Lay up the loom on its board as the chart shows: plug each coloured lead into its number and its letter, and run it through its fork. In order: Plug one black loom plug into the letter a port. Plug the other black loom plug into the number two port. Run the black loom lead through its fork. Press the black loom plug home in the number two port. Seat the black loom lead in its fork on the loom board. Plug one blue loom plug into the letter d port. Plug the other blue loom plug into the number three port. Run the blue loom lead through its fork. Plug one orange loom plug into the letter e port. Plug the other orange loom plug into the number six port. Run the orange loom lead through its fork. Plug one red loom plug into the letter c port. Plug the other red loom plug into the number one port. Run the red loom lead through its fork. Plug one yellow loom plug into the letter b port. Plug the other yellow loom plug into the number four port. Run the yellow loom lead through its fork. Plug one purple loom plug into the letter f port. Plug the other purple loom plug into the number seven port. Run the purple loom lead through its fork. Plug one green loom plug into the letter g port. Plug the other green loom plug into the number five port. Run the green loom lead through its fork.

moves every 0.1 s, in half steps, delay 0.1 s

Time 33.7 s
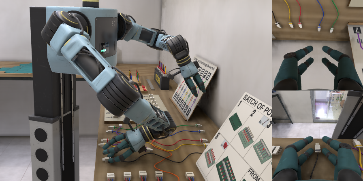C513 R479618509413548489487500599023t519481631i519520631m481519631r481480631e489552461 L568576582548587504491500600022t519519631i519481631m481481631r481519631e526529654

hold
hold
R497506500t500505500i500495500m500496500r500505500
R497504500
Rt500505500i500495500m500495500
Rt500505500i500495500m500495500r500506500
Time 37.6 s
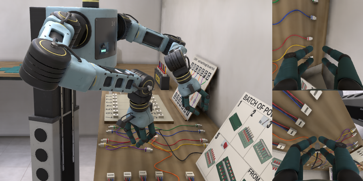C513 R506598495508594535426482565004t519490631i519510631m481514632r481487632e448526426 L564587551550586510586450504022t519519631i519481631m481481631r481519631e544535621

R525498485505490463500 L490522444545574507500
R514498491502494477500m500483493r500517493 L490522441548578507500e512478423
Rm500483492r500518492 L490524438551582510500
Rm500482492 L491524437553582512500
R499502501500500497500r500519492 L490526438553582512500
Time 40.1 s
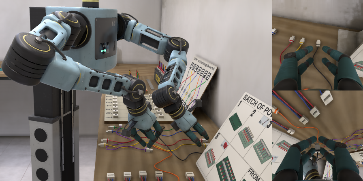C513 R513597493529587539418501558004t519490631i519510631m481513632r481487632e441524426 L561607525564575518528500404022t519519631i519481631m481481631r481519631e542534583

Rr500530484 L519512507504502484500
Rm500471484r500530483 L536522512508504472500
Rr500531483 L554530516510504457500
Rm500470484 L557538516512506456500
Rr500531482 L550542514510504463500
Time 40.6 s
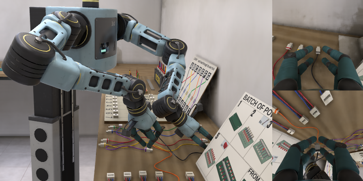C513 R513597493529587539418501558004t519490631i519510631m481513632r481487632e441524426 L569611527577561521526500403022t519519631i519481631m481481631r481519631e540536580

Rm500469483r500532482 L533538509507504476500
Rr500532481 L516530507
Rm500469482 L506520503
Rm500468482r500533481
Rr500533480
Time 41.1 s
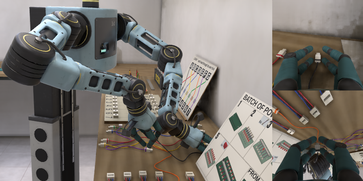C513 R513597493529587539418501558004t519490631i519510631m481513632r481487632e441524426 L575617529585549522524501403022t519519631i519481631m481481631r481519631e535542576

Rm500467481r500534480
hold
Rr500534479 Lt500498500i500502500m500502500r500498500
Rm500466480r500535479 Lt500496500i500505500m500505500r500495500
Rr500535478 Lt500496500
Rm500465479 Lt500496500i500505500m500505500r500495500
Rr500536478 Lt500496500i500505500m500505500r500495500
Rr500536477 Lt500496500i500505500m500501500r500499500
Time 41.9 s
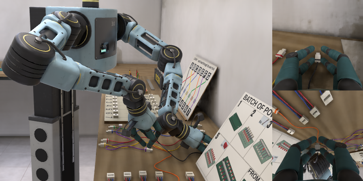C513 R513597493529587539418501558004t519490631i519510631m481513632r481487632e441524426 L575617529585549521524501403013t519515631i519485631m481485631r481516631e535542576

Rm500464478 Lt500496500i500505500m500500499r500500499
Rr500537476 Lt500496500i500505500m500500499r500500499
Rm500463477 Lt500496500i500505500
Lt500496500i500505500
Lt500496500
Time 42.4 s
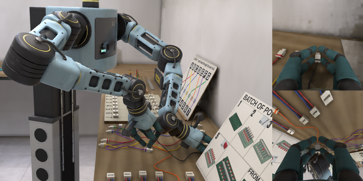C513 R513597493529587539418501558004t519490631i519510631m481513632r481487632e441524426 L575617529585549521524501403000t519509631i519493631m481485631r481516631e535542576

Rr500537475 Lt500497498i500506497m500507498r500494498
Rm500463476 Lt500491495i500515491m500517493r500483493
Lt500498498i500506497m500506498r500494498
Lt500499500i500503499m500504499r500496499
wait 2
L499502501t500498499i500503498
hold
Rm500463475 L499490504492498500500i500502499
L499474507479494502500t500501500i500499500m500504499r500495500
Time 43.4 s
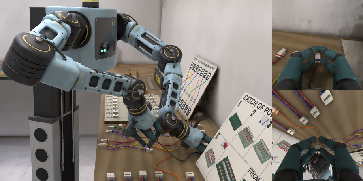C513 R513597493529587539418501558004t519490631i519510631m481513632r481487632e441524426 L575617529585549521524501403000t519508631i519494631m481486631r481515631e535543576

R501500501501504501500 L499448510461488507500t500502500i500496500m500504500
R506500497500508503500 L499424513444482510500i500496500
R519496485496524507500 L493422513430474513500m500505499r500494499
R535494472493542513500 L485436513424468516500m500506499r500494499
R551492458492562517500 L478456515421464519500m500507498r500493498
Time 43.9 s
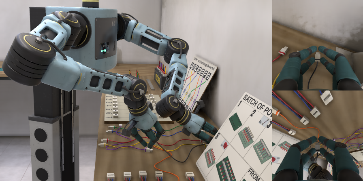C513 R514597492529588538422500562004t519490631i519510631m481513632r481487632e441524426 L574606530580559512534473410002t519509631i519491631m481486632r481514632e543535588

R560490449491576519500 L474470516423462523500m500508498r500492498
R564488445489582517500 L471478516424460524500m500509497r500491497
R567488445490586513500e555508506 L469480515426456529500
R568488443490586507500 L468482513429454531500m500510497r500490497
R568488443490588504500 L469482515431452534500m500511496r500489496e489512575
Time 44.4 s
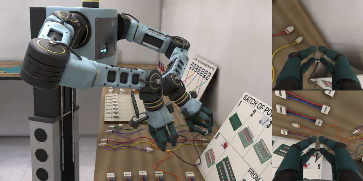C513 R527595480532594515466497594004t519490631i519510631m481513632r481487632e451526427 L568599533567574495563439452003t519509631i519490631m481486632r481514633e545535607

R568488443489588500500 L469482515436452538500
R567488445489588495500 L469482515437450542500m500512495r500488495
R567490445490586490500 L469482515440448545500m500513495
R567490445488586486500 L469482515445448547500r500487495
R567490445490584482500 L469482515447448549500m500514494r500486494
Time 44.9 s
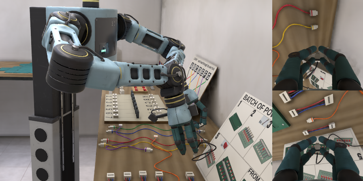C513 R542592467532594487531503595004t519490631i519510631m481513632r481487632e464529430 L561595535549584477587452510003t519509631i519490631m481486632r481514632e542538623

R567490445488582478500 L471482513452448551500
R557490452488572478500 L473484511461454546500m500515494r500485494
R543494464491556480500 L478488509470464537500m500516493
R525496477494534486500 L486494506482478524500r500484493
R511500488 Lm500517493r500483493
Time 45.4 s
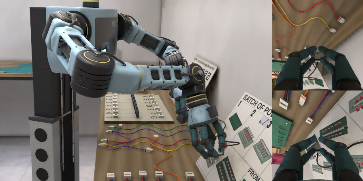C513 R556590455529588462578501563004t519490631i519510631m481513632r481487632e475533436 L555591537530588462585494553003t519509631i519490631m481487632r481513632e537540634

Lr500483492
Lm500518492r500482492
L499502501500500500500
R499500501 Lm500519491r500481491
Lm500520491
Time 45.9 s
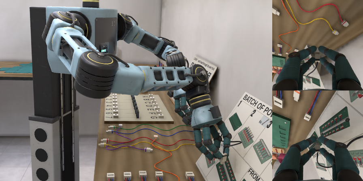C513 R558589454530586459582499557004t519490631i519510631m481513632r481487632e476534437 L554591538527588460583500556003t519509631i519490631m481487632r481513632e536540636

Lr500480491
Lm500521490r500480490
Lr500479490 B499503503
Lm500522490 B497508509
Lm500522489r500478489 B494515517
Lm500523489 B491522524
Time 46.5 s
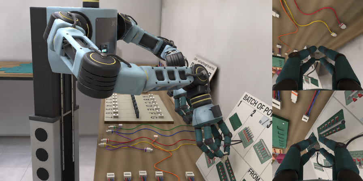C513 R560590458530586460581499559004t519490631i519510631m481513632r481487632e478534439 L554591542528588461581500558003t519509631i519490631m481487632r481513632e535540639

Lr500477489 B489529531
Lm500524488r500477488 B486534539
Lr500476488 B483540545
Lm500525487 B481545551
Rm500463475 Lr500475487 B479550556
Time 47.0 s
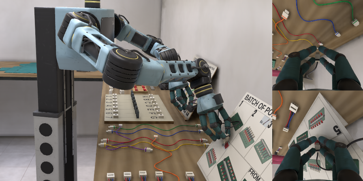C513 R570589495536586464572499570004t519490631i519510631m481513632r481487632e491534462 L553591577533588465572500569003t519509631i519490631m481487632r481513632e521540667

Lm500526487 B477554561
Lm500526486 B475557565
Lm500527486r500474486 B473560569
B472563571
Lm500528485r500473485 B472564572
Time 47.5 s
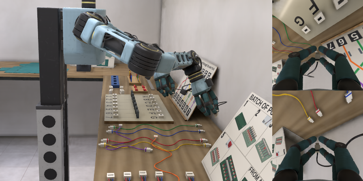C513 R576590561543586474552499585004t519490631i519510631m481512631r481487632e506534508 L539591636540588474553500585003t519509631i519490631m481487632r481513632e488540714

B471565573
Lr500472485 B471565574
Lm500529484r500472484 B471564574
Lr500471484 B472563572
Lm500530483 B473561569
